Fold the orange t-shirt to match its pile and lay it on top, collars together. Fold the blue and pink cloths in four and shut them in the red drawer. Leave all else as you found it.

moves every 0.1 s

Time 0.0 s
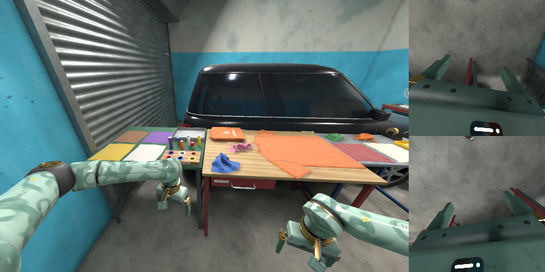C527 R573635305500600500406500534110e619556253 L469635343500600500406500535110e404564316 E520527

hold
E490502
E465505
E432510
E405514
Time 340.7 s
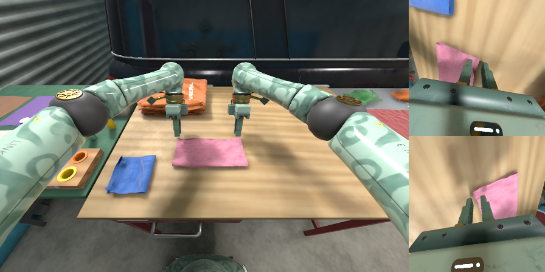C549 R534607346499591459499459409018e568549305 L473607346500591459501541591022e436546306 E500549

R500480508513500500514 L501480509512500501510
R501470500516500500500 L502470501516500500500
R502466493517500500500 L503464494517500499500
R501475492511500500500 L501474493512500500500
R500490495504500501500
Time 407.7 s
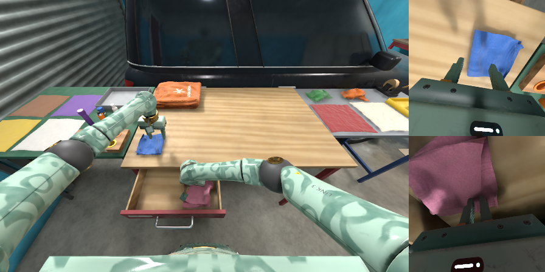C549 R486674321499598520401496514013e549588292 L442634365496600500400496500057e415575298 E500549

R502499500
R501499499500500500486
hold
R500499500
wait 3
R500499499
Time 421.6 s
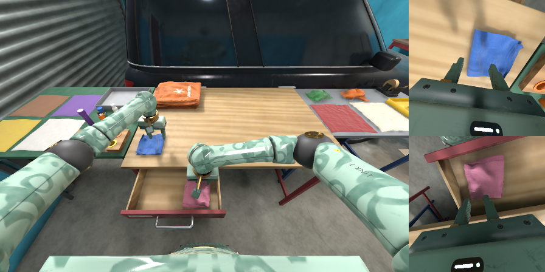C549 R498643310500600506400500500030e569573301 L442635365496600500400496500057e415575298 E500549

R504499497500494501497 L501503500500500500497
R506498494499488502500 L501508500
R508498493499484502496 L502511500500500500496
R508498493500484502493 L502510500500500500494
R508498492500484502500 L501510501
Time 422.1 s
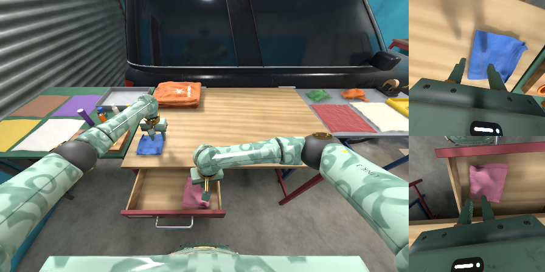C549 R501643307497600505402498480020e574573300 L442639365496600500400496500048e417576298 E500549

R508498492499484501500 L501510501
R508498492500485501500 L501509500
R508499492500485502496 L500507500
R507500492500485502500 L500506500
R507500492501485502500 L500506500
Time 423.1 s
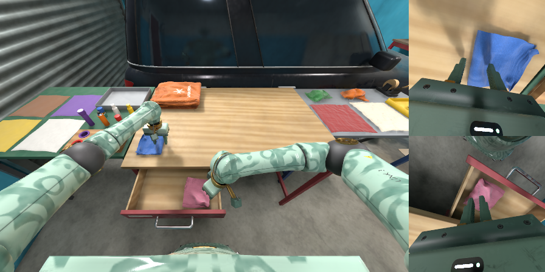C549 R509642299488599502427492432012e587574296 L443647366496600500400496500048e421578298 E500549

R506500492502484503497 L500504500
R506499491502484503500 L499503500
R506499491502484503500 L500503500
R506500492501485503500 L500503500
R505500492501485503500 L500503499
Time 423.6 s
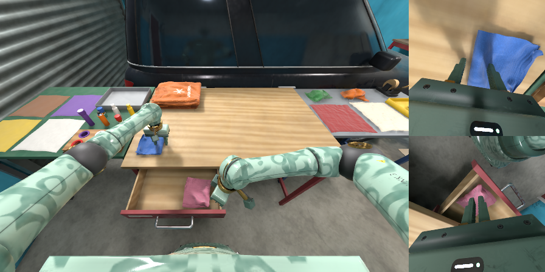C549 R512642295482598501450492413008e593574293 L443649366496600500400496500048e423578299 E500549

R505500493502486503500
R504500493503487502492 L500501500
R503500493503488502500 L500501500
R502499494502489502500
R503499494502489502500 L500501499
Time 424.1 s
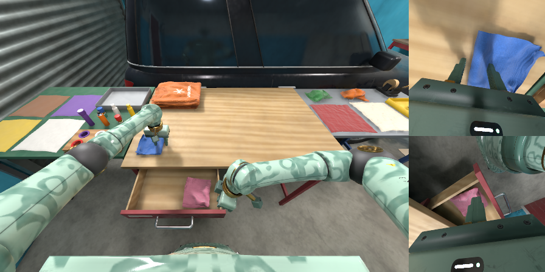C549 R514642292478598501472494404000e597574290 L442650366496600500400496500048e423578299 E500549

R503500494502489502500
R501500496502493502500 L500501500
hold
hold
hold
L498501499500500500494
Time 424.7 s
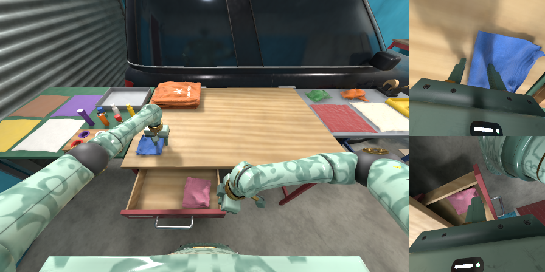C549 R514642290475597501483496402000e599574289 L442650366496600500400496500048e423578299 E500549

L497501499500500500490
L496501500
L497501500500500499496
L497501499
L497501499500500500496
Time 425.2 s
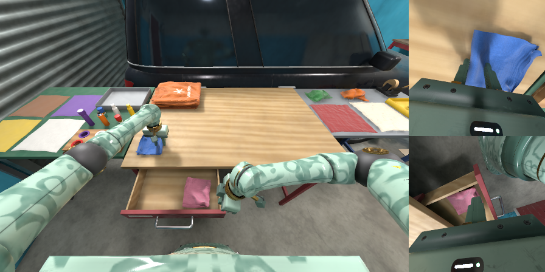C549 R514642290475597501483496402000e599574289 L441650366496600500400496500033e422578298 E500549

L496501499
L497501500500500500496
L497501500
L497501499500500500496
L496501499
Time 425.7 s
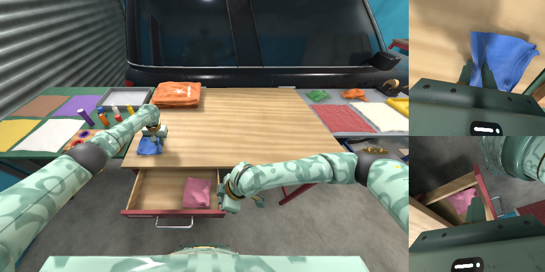C549 R514642290475597501483496402000e599574289 L440650366496600500400496500022e422578298 E500549

L496501499500500500496
L496501500
L496501500500500500495
L496501499
L496501499500500500493
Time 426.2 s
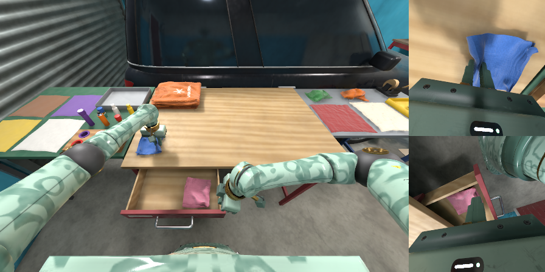C549 R514642290475597501483496402000e599574289 L438650366496600500400496500014e421578298 E500549

L496501499500500500493
L497502500500500500495
L498502500500500500495
L499501499500500500495
hold
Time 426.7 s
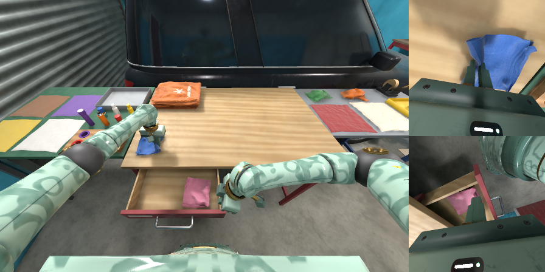C549 R514642290475597501483496402000e599574289 L437650366496600500400496501009e420578298 E500549

L499500500
L498493499
L497485499500500499500
L493477500500500498500
L491475500500500496500
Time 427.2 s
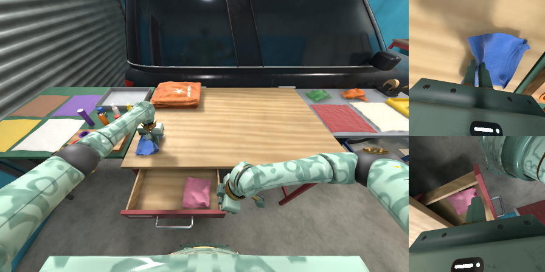C549 R514642290475597501483496402000e599574289 L436644366497600501400497501009e416577297 E500549

L493482500
L498493499
hold
hold
R500500499
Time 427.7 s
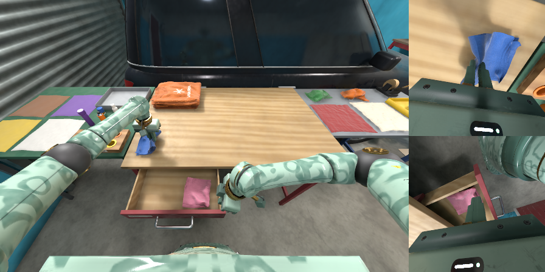C549 R514642290475597501483496402000e599574289 L434640366500600500400500500009e413576297 E500549

hold
L498496500
L494489500
L491484500
L490483499
L492482499
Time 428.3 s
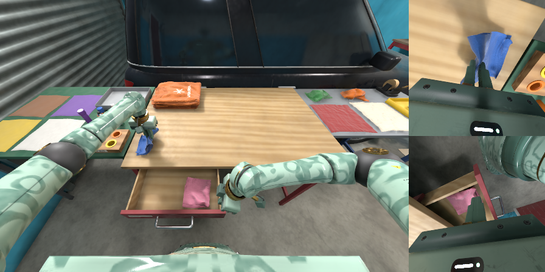C549 R514642290475597501483496402000e599574289 L431635366500600500400500501009e410574296 E500549

L493482499
L495481499
L495481498
L496481497
L497482496
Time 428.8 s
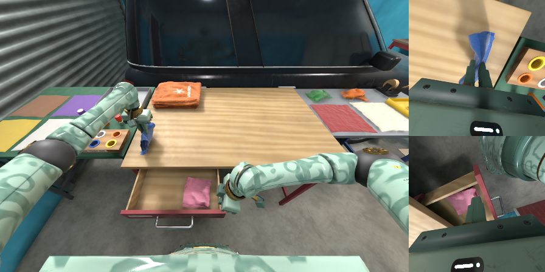C549 R514642290475597501483496402000e599574289 L428625365500600501400500500009e406571296 E500549

L499481494
L501481491
L502483488
L503485486
L504488484
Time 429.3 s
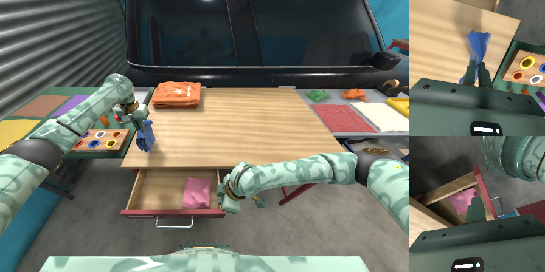C549 R514642290475597501483496402000e599574289 L429616361500600501400500500009e400569294 E500549

L504491483
L503495481
L503497480
L503499479
L504499479
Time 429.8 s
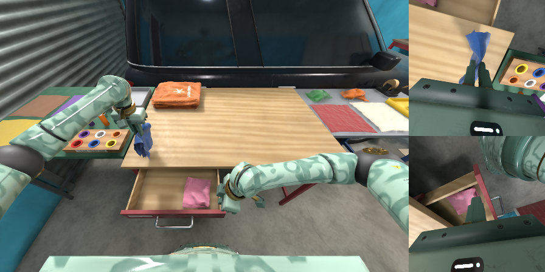C549 R514642290475597501483496402000e599574289 L430613351500600501400500500009e393568289 E500549

L504499479
L504499480
L503499480
L503499480
L503500479
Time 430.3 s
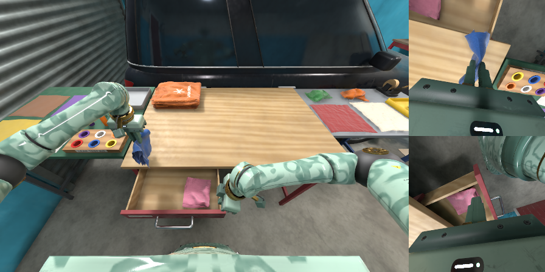C549 R514642290475597501483496402000e599574289 L432613340500600501400500500009e387568284 E500549

L503501479
L502500484
L501500492
hold
hold
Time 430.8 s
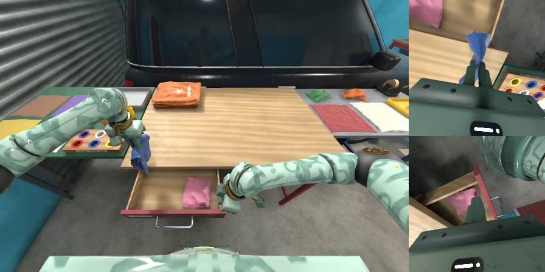C549 R514642290475597501482496402000e599574289 L433614334500600500400500500009e384568281 E500549

hold
L500500492
L501501483
L502501479
L503501479
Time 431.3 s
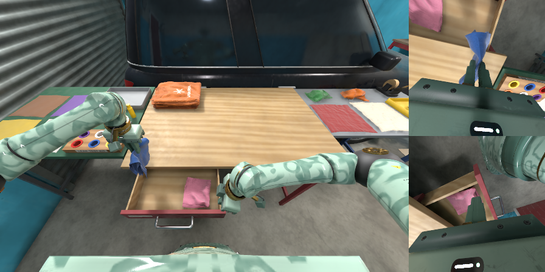C549 R514642290475597501483496402000e599574289 L433614329500600501400500500009e381567278 E500549

L502501480
L502502480
L502503480
L502504481
L502507484
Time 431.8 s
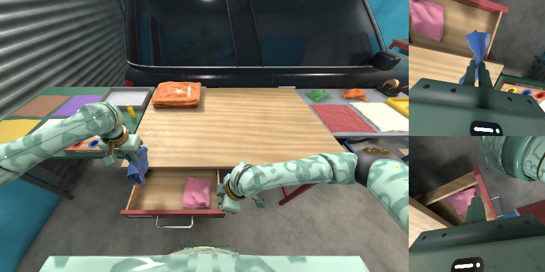C549 R514642290475597501483496402000e599574289 L434615318500600501400500500009e377567273 E500549

L501510486
L501512489
L501513490
L501513491
L501514492
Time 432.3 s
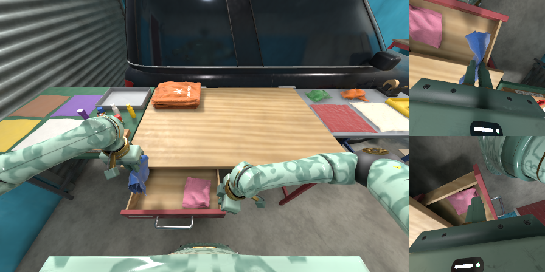C549 R514642290475597501482496402000e599574289 L435621313500600500400500500009e376569269 E500549

L500515494
L500516496
L500516498
L500517499
L500518500
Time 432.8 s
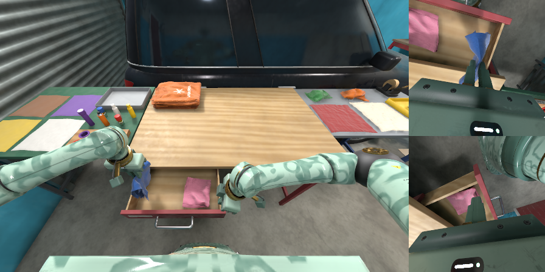C549 R514642290475597501482496402000e599574289 L435630311500600500400500500009e377573267 E500549

L500518500
L500518500e504512496
L500518499e505512495
L500519499
L500518500
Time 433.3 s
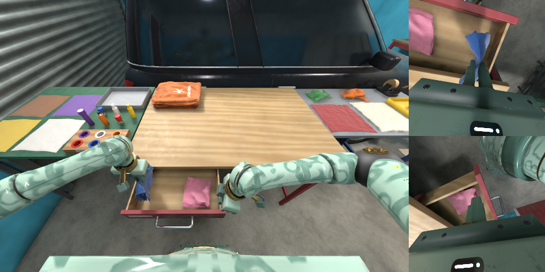C549 R514642290475597501482496402000e599574289 L435641311500600500400500500009e379578265 E500549

L500512500
hold
hold
hold
hold
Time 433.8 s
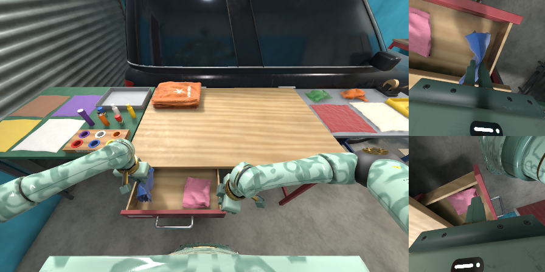C549 R514642290475597501483496402000e599574289 L435644311500600500400500500009e379580264 E500549

L502502499500500504500
L505504499500500508500
L508505500500500508500
L510505501500500505500
L511505500500500504500
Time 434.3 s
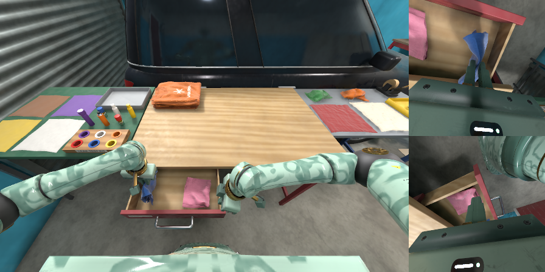C549 R514642290475597501483496402000e599574289 L438646311490600500400490500009e384583268 E500549

L511505500500500504500
L511505500500500504500
L511505500500500504500
L510506499500500503500
L509507499500500503500
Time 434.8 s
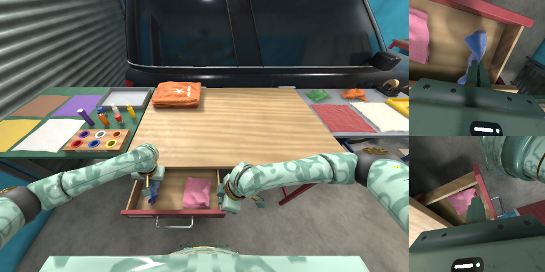C549 R514642290475597501483496402000e599574289 L444649311484599500401484500003e391586273 E500549

L508507499500500503490
L508507500
L508507500500500502500
L507507500500500502500
L508507500501501503500
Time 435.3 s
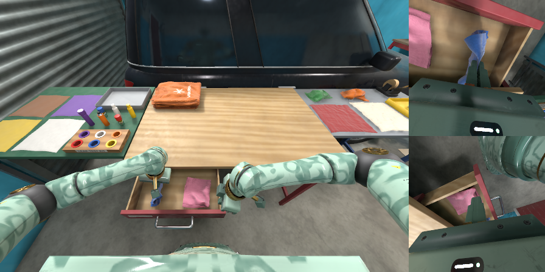C549 R514642290475597501483496402000e599574289 L448653311479598500402479500003e396590275 E500549

L508508500
L509509499500500502500
L509510499500500502500
L509510500500500503500
L508510500500500503500
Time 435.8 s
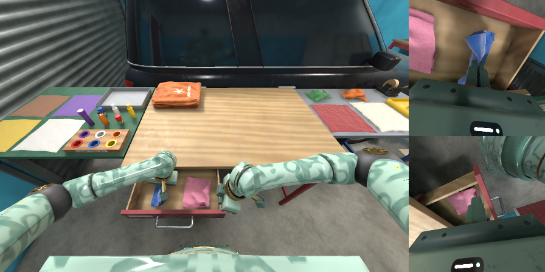C549 R514642290475597501482496402000e599574289 L452658311475597500403475501003e402593276 E500549

L508510500500500503500
L509511499500500502500
L508510499500500502500
L508509500
L508509500500500501500
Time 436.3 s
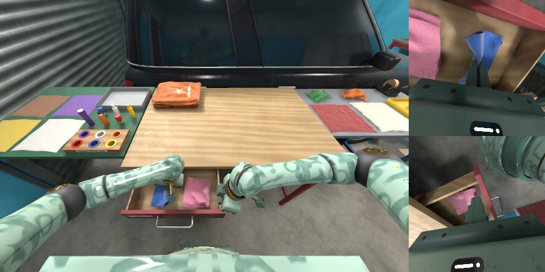C549 R514642290475597501483496402000e599574289 L457664311471596500404471501003e409596277 E500549

L507510500500500502500
L507510500
L507509500501500502500
L507508499500500502500
L507508500500500502500
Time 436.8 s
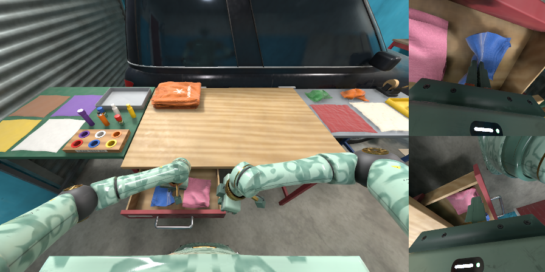C549 R514642290475597501483496402000e599574289 L460669311468595500405468501003e415599278 E500549

L507508500500500502500
L506507499500500502500
L504504499
L501501500501500501500
L500500500
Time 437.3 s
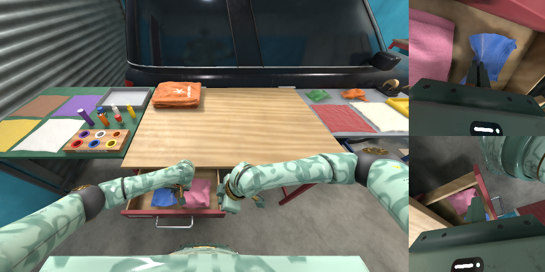C549 R514642290475597501483496402000e599574289 L463672311466594501406466500003e419600278 E500549

hold
hold
L501502500
L502505500500500500513
L503503499
L502499499500500500514
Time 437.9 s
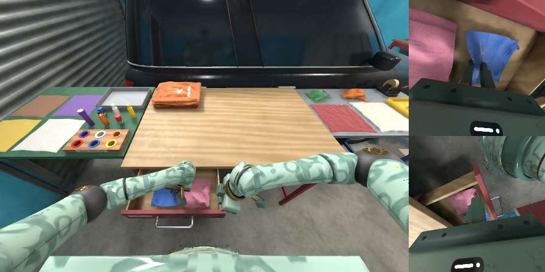C549 R514642290475597501482496402000e599574289 L463673311466594501406466500016e420600278 E500549

L503497500
L504497500
L507497500500500499500
L510495500500500498500
L511493500500500497500
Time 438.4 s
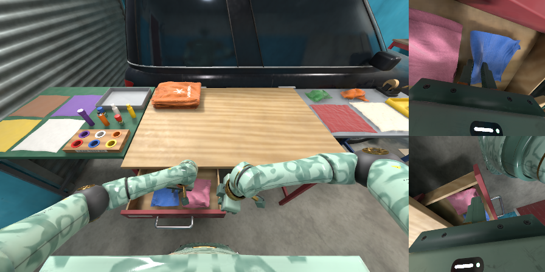C549 R514642290475597501483496402000e599574289 L466671311467594501406467500020e422600279 E500549

L511490500500500495500
L510487500500500493500
L508484500500500491504
L502477500500500490500
L494471499500500489506
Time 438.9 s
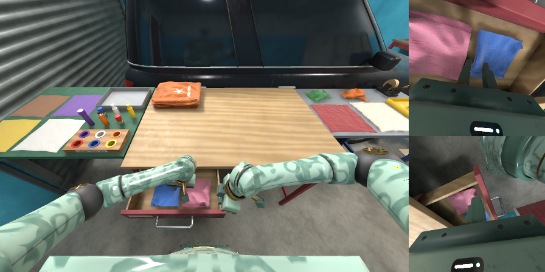C549 R514642290475597501483496402000e599574289 L470663311480598501402480501024e417599279 E500549

L483464500500500488500
L474460500500500488510
L468458501500500490500
L467461501499500493500
L478475500499500496500
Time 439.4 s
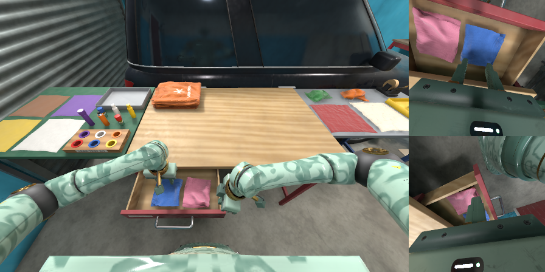C549 R515642290475597501483496402000e599574289 L458644311499600501400499501040e395588275 E500549

hold
hold
hold
hold
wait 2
L499500500
